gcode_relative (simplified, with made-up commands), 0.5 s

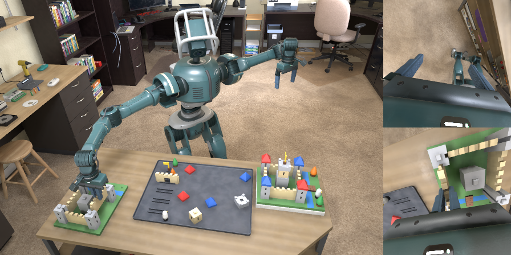R 342 -722 116, 0 -1 -100, -74 -68 0, 11. L 358 342 315, 0 0 -100, 0 -100 0, 110. Base. Camera 1262 -794 1006, -71 42 -57, 54 84 -5

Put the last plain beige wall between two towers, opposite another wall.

T1 G91 G1 X0.1 Y0.4 Z-44.9 A0.0 B0.0 C0.0 S0.0
